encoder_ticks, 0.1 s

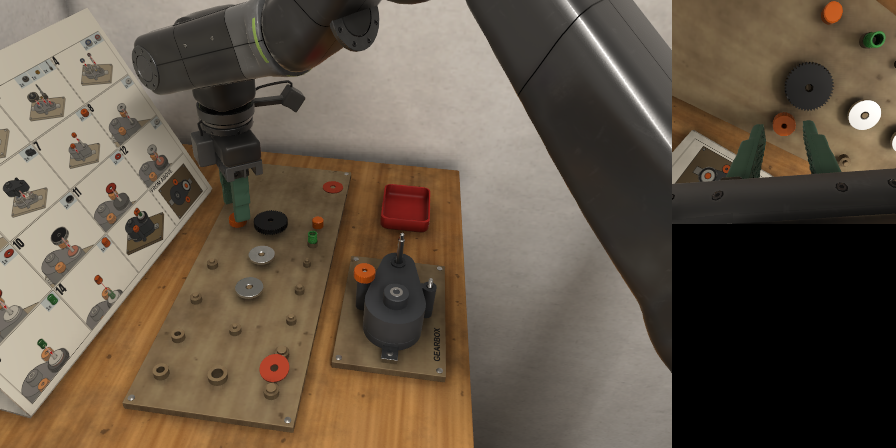R joints -15 63 50 0 68 112, 728 110 38, 0 0 -100, -99 12 0, 37. Torso joints 495. Camera 128 360 498, 65 -45 -61, -56 -83 2
1879,2761,2616,2046,2817,3322,37,495

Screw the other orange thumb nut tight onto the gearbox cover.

1878,2767,2616,2046,2811,3323,37,495
